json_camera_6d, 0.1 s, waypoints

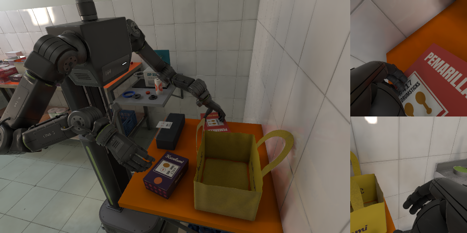R -81 118 550, 63 48 61, 50 35 -79, 34, tips 13 16 104, 18 62 105, 3 62 105, -11 63 103, -23 65 92. L 202 21 977, -1 85 53, -100 -3 4, 72, tips 13 3 102, 16 -86 101, 4 -77 103, -10 -72 102, -24 -74 92. Base. Camera 622, -8 -84 -53
{"right": {"position": [-0.081, 0.118, 0.550], "rotation": [0.595, -0.804, 0.022, 0.504, 0.352, -0.789], "gripper": 0.034, "thumb": [0.013, 0.016, 0.104], "index": [0.018, 0.062, 0.105], "middle": [0.003, 0.062, 0.105], "ring": [-0.011, 0.063, 0.103], "little": [-0.023, 0.065, 0.092]}, "left": {"position": [0.202, 0.021, 0.977], "rotation": [-0.047, 0.532, -0.845, -0.999, -0.033, 0.035], "gripper": 0.072, "thumb": [0.013, 0.003, 0.102], "index": [0.016, -0.086, 0.101], "middle": [0.004, -0.077, 0.103], "ring": [-0.010, -0.072, 0.102], "little": [-0.024, -0.074, 0.092]}, "base": [0.000, 0.000, 0.000]}

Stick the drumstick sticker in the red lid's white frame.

{"right": {"position": [-0.080, 0.119, 0.550], "rotation": [0.600, -0.800, 0.027, 0.505, 0.353, -0.788], "gripper": 0.034, "thumb": [0.013, 0.016, 0.104], "index": [0.019, 0.062, 0.105], "middle": [0.003, 0.062, 0.105], "ring": [-0.011, 0.063, 0.102], "little": [-0.023, 0.065, 0.092]}, "left": {"position": [0.203, 0.023, 0.978], "rotation": [-0.047, 0.528, -0.848, -0.999, -0.030, 0.036], "gripper": 0.072, "thumb": [0.013, -0.004, 0.104], "index": [0.016, -0.085, 0.103], "middle": [0.004, -0.087, 0.103], "ring": [-0.010, -0.074, 0.102], "little": [-0.024, -0.075, 0.092]}, "base": [0.000, 0.000, 0.000]}
